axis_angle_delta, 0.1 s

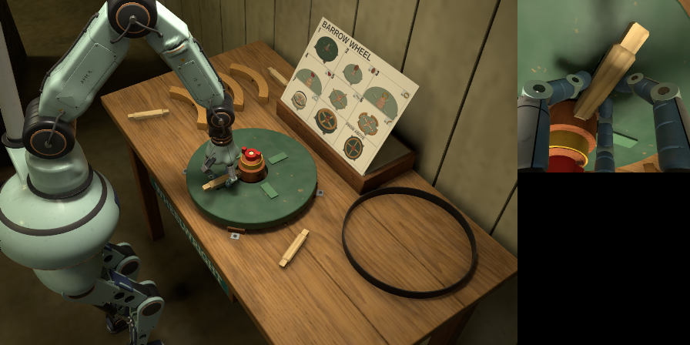R 367 -149 70, 0 0 -100, 0 100 0, 26, tips 0 -24 147, 16 12 145, -15 12 145. Base. Camera -123 -1095 1207, 37 58 -73, 84 -54 0

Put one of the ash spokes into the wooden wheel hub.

position: 0.4 0.0 -0.1; rotation: 0.41 -0.78 0.48 0.1; gripper: 1.1; thumb: 0.0 0.6 -0.2; index: -0.2 -0.3 -0.1; middle: 0.0 -0.3 -0.1
base: 0.0 0.0 0.0
